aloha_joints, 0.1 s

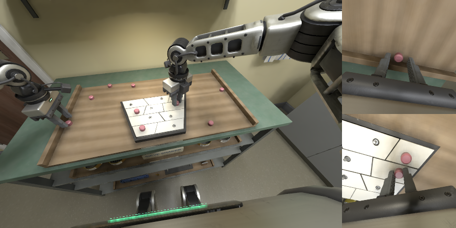R joints 101 22 -112 90 -80 73 30, 468 -79 859, 1 0 -100, 56 -83 0, 20. L joints 95 68 -106 96 -89 78 -58, 437 381 842, 0 0 -100, -100 -9 0, 40. Torso joints 348. Base. Head -7 51. Camera 114 -9 1215, 63 -8 -78, -12 -99 0
[1.660, 1.196, -1.853, 1.676, -1.561, 1.368, -1.010, 0.36, 1.763, 0.390, -1.949, 1.566, -1.390, 1.270, 0.516, 0.18, 0.348, 0.000, 0.000, 0.000, -0.123, 0.891]

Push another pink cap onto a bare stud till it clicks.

[1.676, 1.184, -1.896, 1.666, -1.554, 1.341, -1.012, 0.36, 1.747, 0.385, -1.957, 1.558, -1.397, 1.258, 0.514, 0.11, 0.347, 0.000, 0.000, 0.000, -0.121, 0.889]
